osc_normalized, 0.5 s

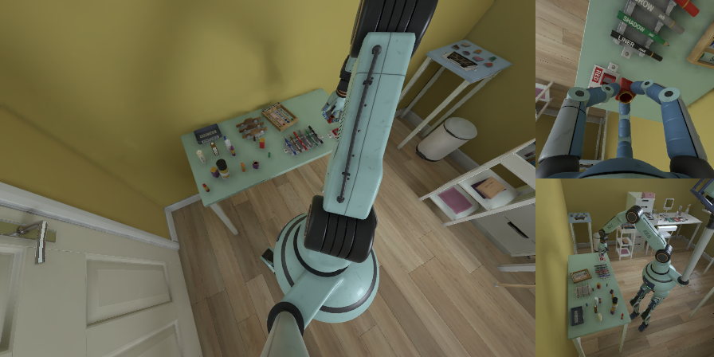R 273 -507 133, 8 -13 -99, 92 -37 12, 20, tips 0 -15 145, 16 9 146, -17 10 146. Base. Camera 17 165 744, 34 -33 -88, -70 -72 0

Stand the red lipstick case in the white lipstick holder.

[-0.222, -0.317, -0.294, 0.196, 0.105, -0.073, 0.93, 0.000, 0.000, 0.000, 0.000, 0.000, 0.000, 0.000, 0.000, 0.000, 0.000, 0.000, 0.000]
